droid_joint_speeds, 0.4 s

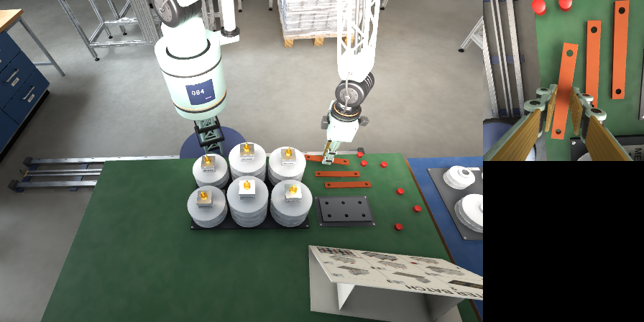R joints -33 53 111 -1 16 -25, 633 395 42, 1 0 -100, 87 -50 1, 23. Torso joints 202. Base. Camera 1078 -78 852, -56 14 -82, 32 94 -6

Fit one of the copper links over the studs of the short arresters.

[0.09, -0.34, 0.12, 0.04, 0.22, 0.39, 1.00, 0.000, 0.000, 0.000, 0.000]
